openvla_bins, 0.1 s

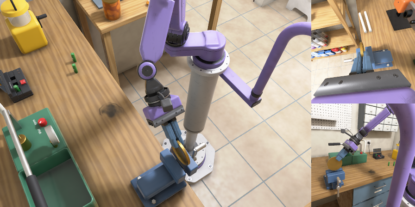R 58 106 779, 38 89 25, -85 44 -29, 7. Camera 910, -1 -56 -83

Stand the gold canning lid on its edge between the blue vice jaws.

128 129 129 128 128 128 1
